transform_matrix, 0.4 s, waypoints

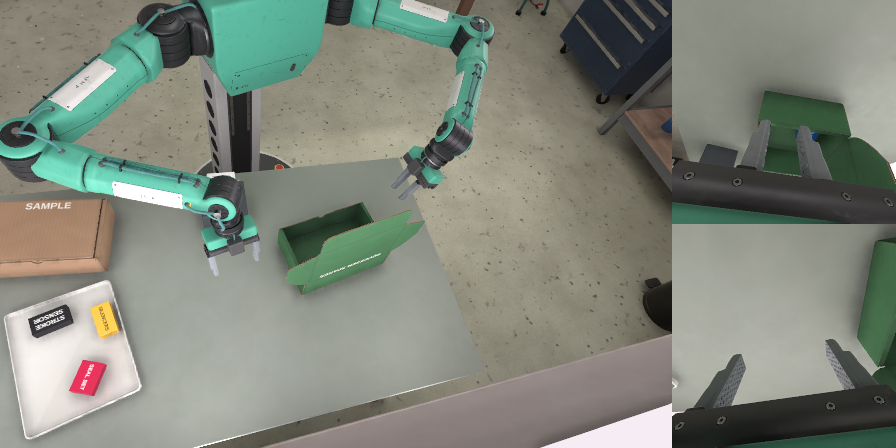R 574 -325 131, 25 -3 -97, 10 100 0, 90. L 600 160 152, -5 -46 -88, 99 -12 1, 30. Base. Camera 976 -491 1058, -35 40 -85, 54 82 17
right matrix: -0.963 0.097 0.252 0.574 0.093 0.995 -0.025 -0.325 -0.253 -0.001 -0.967 0.131; gripper: 0.090
left matrix: 0.113 0.992 -0.051 0.600 0.877 -0.124 -0.464 0.160 -0.467 0.008 -0.884 0.152; gripper: 0.030
base: 0.000 0.000 0.000

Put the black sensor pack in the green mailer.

right matrix: -0.965 0.078 0.249 0.533 0.074 0.997 -0.023 -0.470 -0.250 -0.004 -0.968 0.113
left matrix: 0.114 0.992 -0.051 0.599 0.877 -0.124 -0.465 0.159 -0.468 0.008 -0.884 0.152
